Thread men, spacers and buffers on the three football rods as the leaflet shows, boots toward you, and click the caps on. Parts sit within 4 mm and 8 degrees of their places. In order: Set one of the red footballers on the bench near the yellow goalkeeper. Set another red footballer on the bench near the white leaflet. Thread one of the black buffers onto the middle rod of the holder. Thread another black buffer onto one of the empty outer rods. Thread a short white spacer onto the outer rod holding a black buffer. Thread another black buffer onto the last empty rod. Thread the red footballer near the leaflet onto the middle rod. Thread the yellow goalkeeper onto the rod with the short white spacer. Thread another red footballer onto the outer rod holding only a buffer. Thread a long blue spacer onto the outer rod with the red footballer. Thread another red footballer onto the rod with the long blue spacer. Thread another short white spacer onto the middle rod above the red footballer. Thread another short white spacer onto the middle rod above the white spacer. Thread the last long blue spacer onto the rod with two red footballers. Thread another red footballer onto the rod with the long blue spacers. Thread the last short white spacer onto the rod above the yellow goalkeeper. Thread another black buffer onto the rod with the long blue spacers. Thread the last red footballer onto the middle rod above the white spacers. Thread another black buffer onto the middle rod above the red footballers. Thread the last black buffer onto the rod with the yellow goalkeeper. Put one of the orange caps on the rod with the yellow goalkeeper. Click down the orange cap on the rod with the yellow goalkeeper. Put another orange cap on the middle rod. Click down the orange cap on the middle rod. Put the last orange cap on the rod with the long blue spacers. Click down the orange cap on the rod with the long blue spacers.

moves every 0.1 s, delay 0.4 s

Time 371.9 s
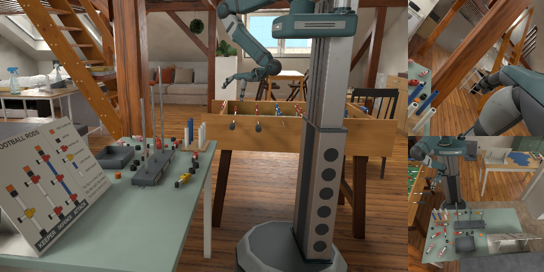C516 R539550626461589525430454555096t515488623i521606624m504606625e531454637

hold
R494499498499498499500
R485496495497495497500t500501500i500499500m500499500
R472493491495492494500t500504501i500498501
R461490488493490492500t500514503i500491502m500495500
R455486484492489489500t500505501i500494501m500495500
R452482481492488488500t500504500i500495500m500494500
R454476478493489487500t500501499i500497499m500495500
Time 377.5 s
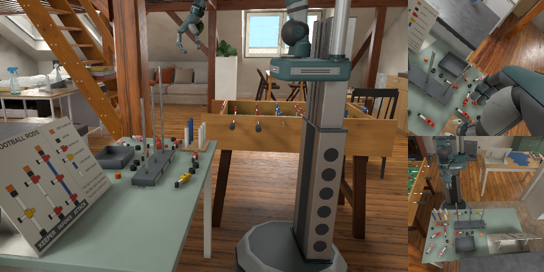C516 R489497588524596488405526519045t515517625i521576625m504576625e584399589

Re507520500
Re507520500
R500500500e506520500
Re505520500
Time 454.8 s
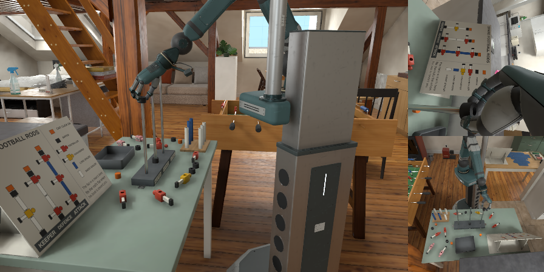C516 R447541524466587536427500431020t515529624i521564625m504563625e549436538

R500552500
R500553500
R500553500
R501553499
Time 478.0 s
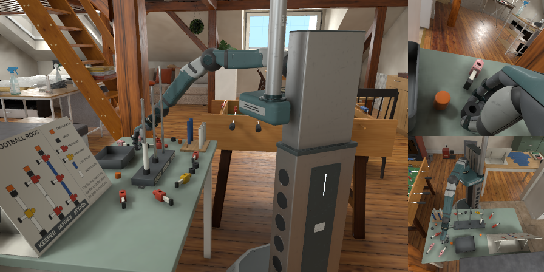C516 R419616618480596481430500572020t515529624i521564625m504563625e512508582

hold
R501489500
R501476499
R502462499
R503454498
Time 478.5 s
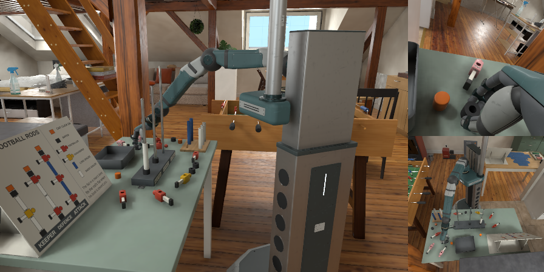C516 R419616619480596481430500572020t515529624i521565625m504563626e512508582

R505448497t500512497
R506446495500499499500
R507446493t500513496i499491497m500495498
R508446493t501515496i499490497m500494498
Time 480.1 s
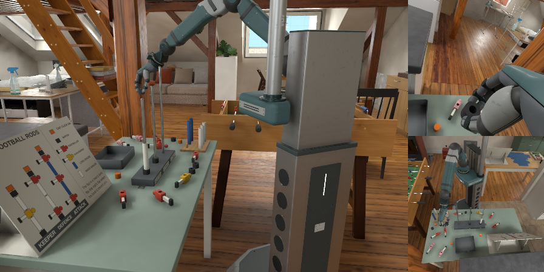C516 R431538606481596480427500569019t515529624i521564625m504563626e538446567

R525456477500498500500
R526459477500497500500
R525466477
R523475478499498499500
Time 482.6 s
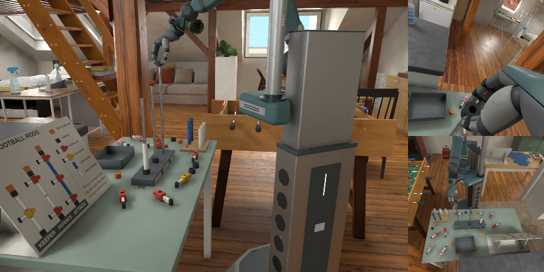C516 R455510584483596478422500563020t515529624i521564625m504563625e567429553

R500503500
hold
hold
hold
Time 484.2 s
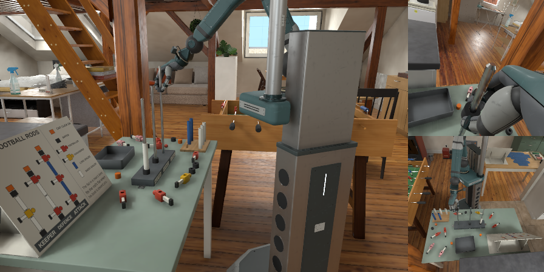C516 R456546584468591472434500575020t515529624i521564625m504563625e551436559

R500556500
R500555501
R500555501
R500555501
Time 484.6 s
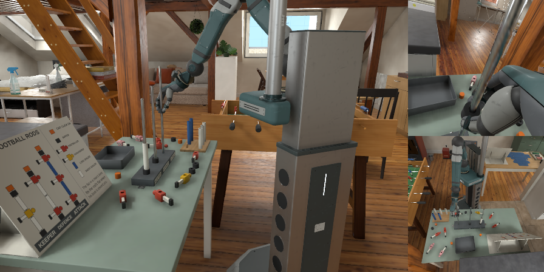C516 R456567584468591472434500575020t515529624i522564625m504563625e535448564

R500550501
R500543501
R500532501
R500522501
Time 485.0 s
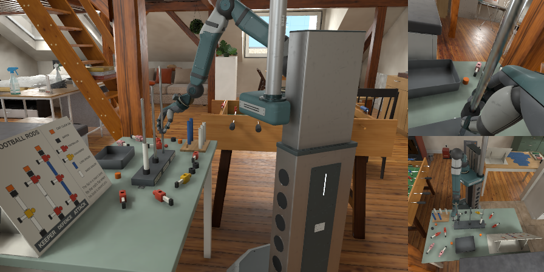C516 R456590584468591472434500575020t515528624i522564625m504563625e522464569

R500511500
R500503500500500500500t502510497i499495498m500498499
Rt500503500i500498500m500499500
Rt500499500i500501500m500501500
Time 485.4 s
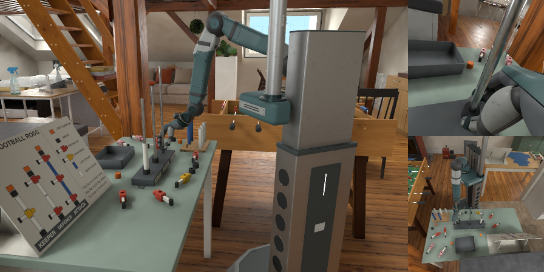C516 R456607584468591472434500575020t515528625i522564625m504563625e515477571

Rt500497500i500503500m500503500
Rt500495500i500505500m500506500
Rt500489500i500511500m500513500
R500500500t500492500i500509500m500510500
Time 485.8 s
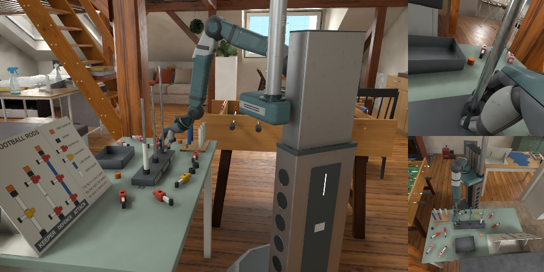C516 R456609584468591472434500575021t515528625i522564626m504563625e515477572

Rt500495500
hold
Ri499500500
Rt500501500
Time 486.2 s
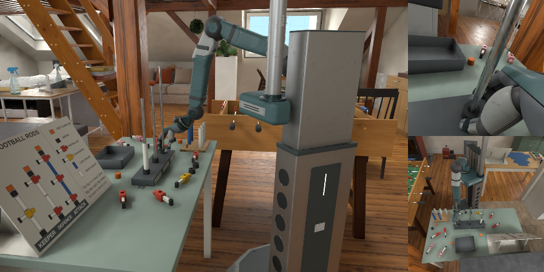C516 R456609584468591472434500575037t515520625i522572626m504572625e515477572

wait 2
R508497507500502500500m500501500
R517494514500504500500
R521489517501504500500
R521483513502502499500t500497500i500503500m500502500
R521472506502500498500
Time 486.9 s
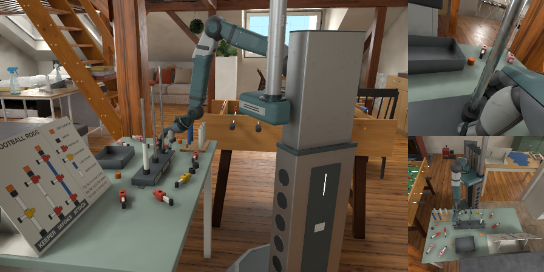C516 R456609584468591472434500575042t515518625i521575626m504575625e515477572

R520461498502498498500t500495500i500505500m500504500
R519453491503496499500t500495500i500504500m500504500
R516449485503495499500t500495500i500504500m500505500
R513448481502494498500t500495500i500505500m500505500
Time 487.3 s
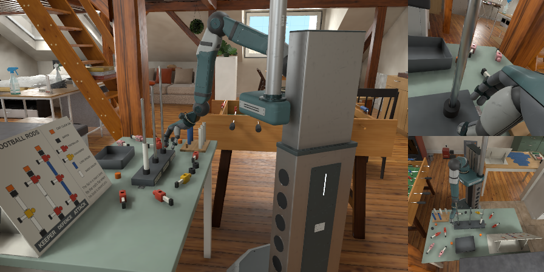C516 R464603590468591475438499578044t515517625i521577626m504577625e521469575

R511447479502493498500t500495500i500505500m500505500
R509447477503493499500t500494500i500506500m500506500
R507447477503492499500t501495500i500505500m500505500
R506447475502492499500t501493500i500506500m500506500
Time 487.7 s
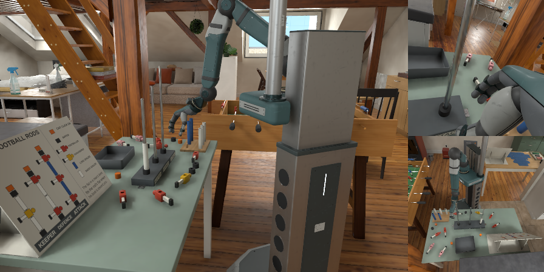C516 R472583586470593477433497575055t515512625i521581626m504582625e534450568

R505447475502492499500t500494500i500506500m500506500
R504448474503491500500t500493500i500506500m500506500
R504448474503491501500t500494500i500506500m500506500
R505448473503491502500t500494500i500506500m500506500
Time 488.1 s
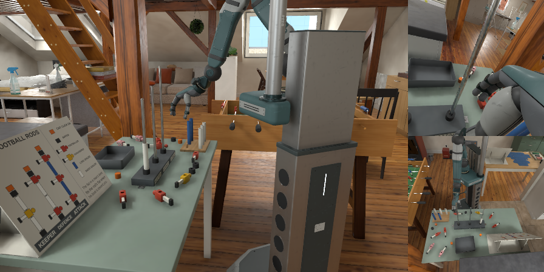C516 R476561577474594478426495567067t515506625i521588626m504588625e554434557

R507449473503491503500t500495500i500505500m500506500
R509452474504491505500i500503500
R510456475503492506500
R510465479502493506500
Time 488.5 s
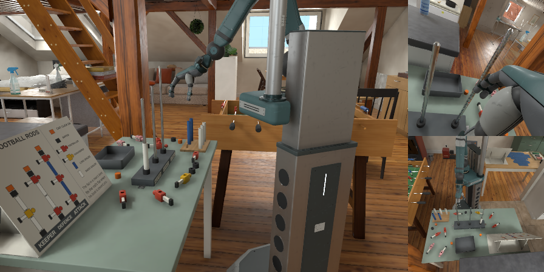C516 R478539567476595479418492557083t515498625i521596626m504596625e576427548

R508474484502495505500
R504486490501497503500
hold
hold
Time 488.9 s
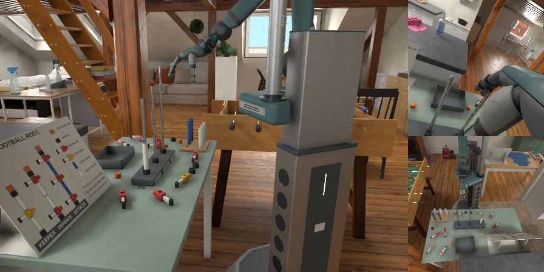C516 R481520557472594481413483546092t515493625i521600626m504600625e596426544

hold
hold
hold
B500500497
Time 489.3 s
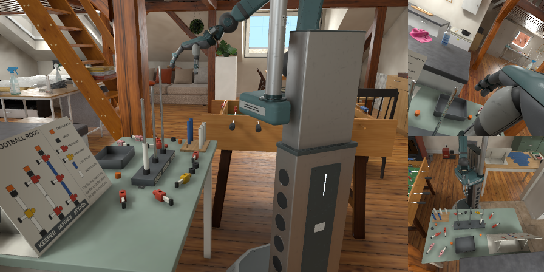C516 R483515554469593482412479543092t515494625i521600626m504600625e601427544

B500500488
B500500474
R501500501 B500500459
B500500446
B500500437
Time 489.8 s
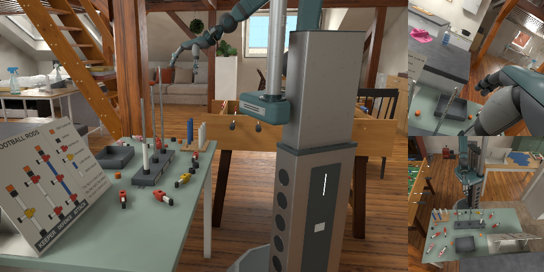C516 R483515554469593482412479543092t515494625i521600626m504600625e601427544

R500500501 B500500430
B500500425
B500500422
B500500423
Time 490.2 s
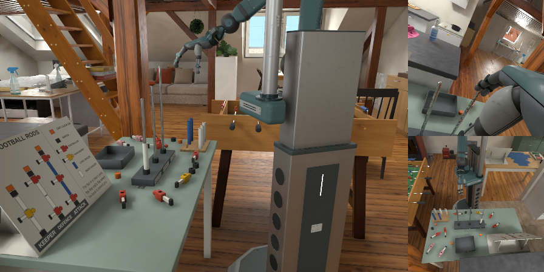C516 R487515568467593486418479554092t515494625i521600626m504600625e603427542

B500500427
B500500433
B500500442
B500500453
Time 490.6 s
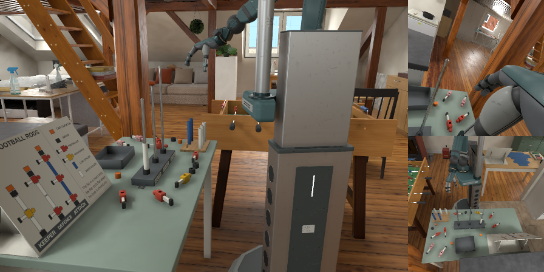C516 R498515591465593494432479570092t515494625i521600626m504600625e605427540

B500500465
R500500499 B500500479
B499500492
B495500499
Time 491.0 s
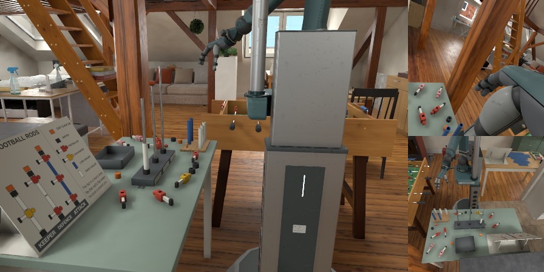C516 R511515609464593501448479583092t515494625i521600626m504600625e606427538

B488500501
B480500501
B471500501
B464500500
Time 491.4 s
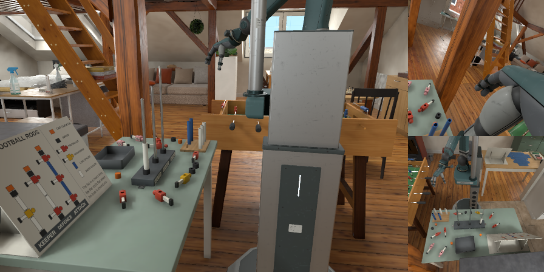C516 R514515612464593502451479585092t515494625i521600626m504600625e606427537

B457500500
B451500500
B445500500
B440500500
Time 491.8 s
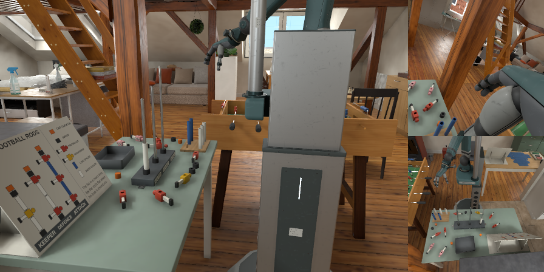C516 R512515603464593502451479584092t515494625i521600626m504600625e604427526

B435500500
B432500500
B429500500
B427500500
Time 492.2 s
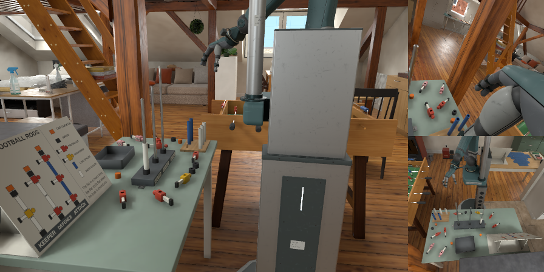C516 R507515582464593502451479584092t515494625i521600626m504600625e599427505

B426500500
B426500500
B427500500
B428500499
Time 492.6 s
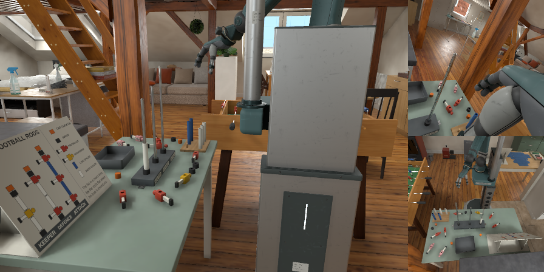C516 R501515554464593502451479584092t515494625i521600626m504600625e592427476

B431500499
B434500500
B438500500
B443500500
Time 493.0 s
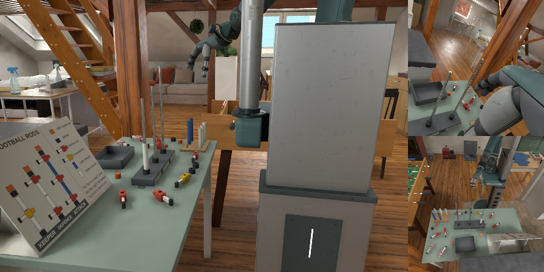C516 R494515523464593502451479584092t515494625i521600626m504600625e585427446

B449500500
B455500500
R500500501 B462500500
B469500500
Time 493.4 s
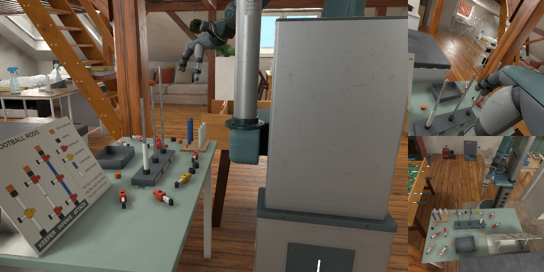C516 R488515497464593502451479585092t515494625i521600626m504600625e579427420

B476500500
B484500500
B492500500
hold
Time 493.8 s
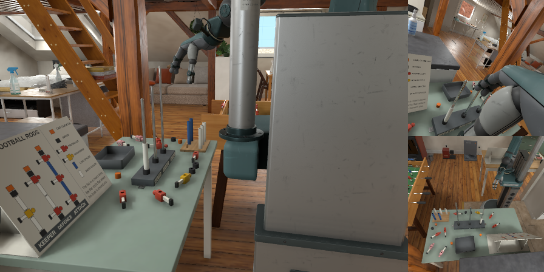C516 R484515479464593502451479585092t515494625i521600626m504600625e575427404

hold
hold
hold
R494508501499499499500
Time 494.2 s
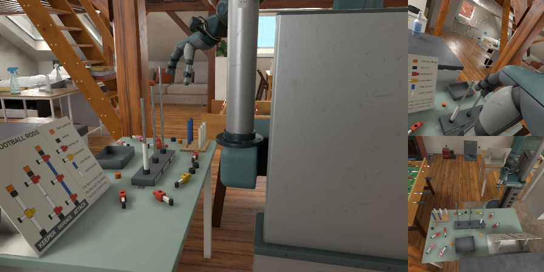C516 R482515473464593502451479585092t515494625i521600626m504600625e574427399

R487518504499498498500
R479528505498497498500
R476535505498497498500
R475541504499497498500
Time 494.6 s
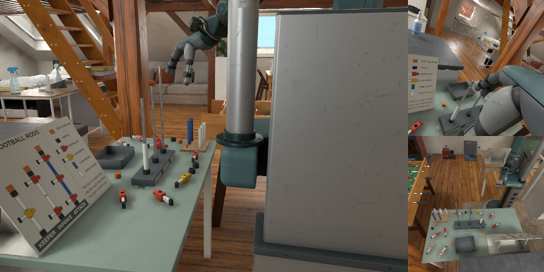C516 R482515474464593502451479584092t515494625i521600626m504600625e573427401

R474544504499496499500
R474546503500497500500
R475546502500497501500
R476546501501497501500
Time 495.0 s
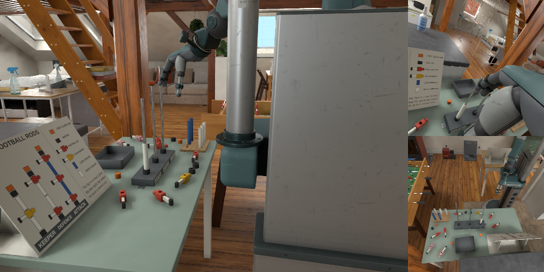C516 R474527476467594498447483583092t515494625i521600626m504600625e558426414

R476547501501497501500
R476547501501497501500
R477547501500498502500
R477546501500498502500
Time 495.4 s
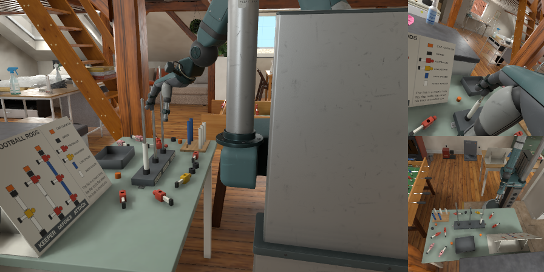C516 R463547477468595496443484580092t515494625i521600626m504600625e539433428

R477547501501498502500
R477547502501498502500
R478546502501498502500
R479543501501498501500
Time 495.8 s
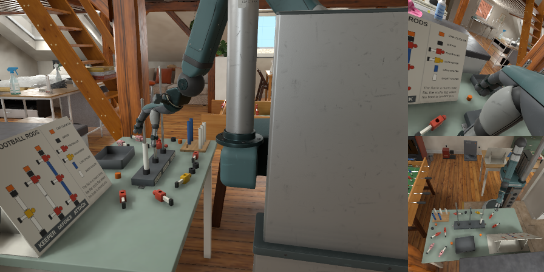C516 R453567478467594496440482578092t515494625i521600626m504600625e520446439

R481538500501498501500
R485530501
R490522501501499501500
R495511500
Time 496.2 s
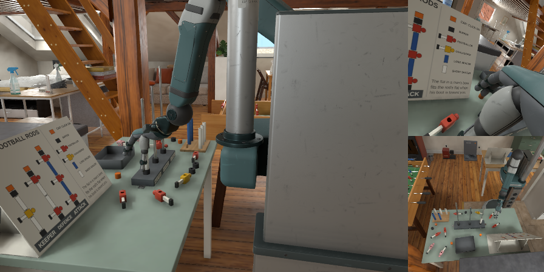C516 R443586479465594496438480576092t515494625i521600626m504600625e506463446

R499503500500500501500
hold
hold
R490502500500499500500
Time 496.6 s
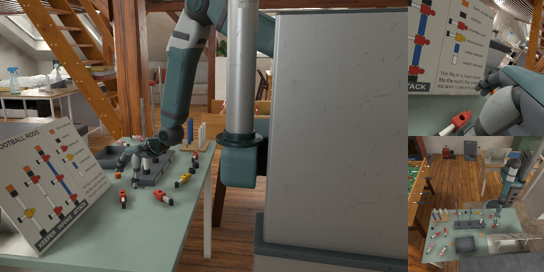C516 R438598479464593496436479574092t515494625i521600626m504600625e501473448

R479505501500498500500
R471510501500497500500
R469514501500497500500
R473521501500498500500
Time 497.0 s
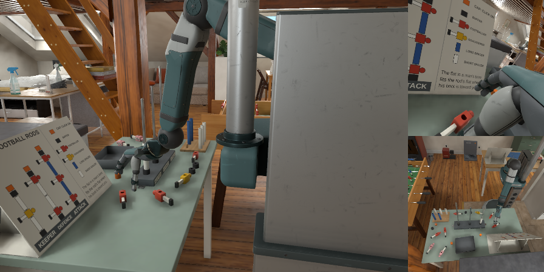C516 R437598479464593496437479574092t515494625i521600626m504600625e500473448

R480526501
R492525501
R504518502
R516510506500502500500
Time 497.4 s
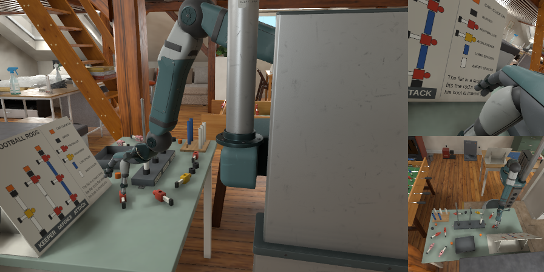C516 R425603480464593495434479572092t515494625i521600626m504600625e496482447

R522503509500503500500
R523500513500504500500
R521500518500505500500
R517500522500505500500
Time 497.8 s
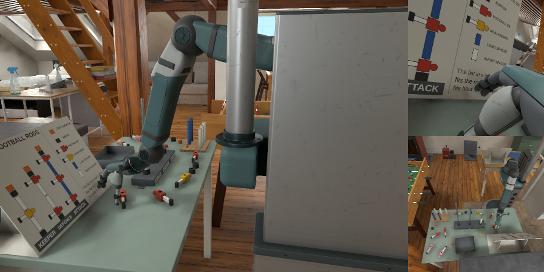C516 R423612481464593494434479572092t515494625i521600626m504600625e494489449

R513500524500505500500
R507500523500504500500
R503498519500503500500
R502489509
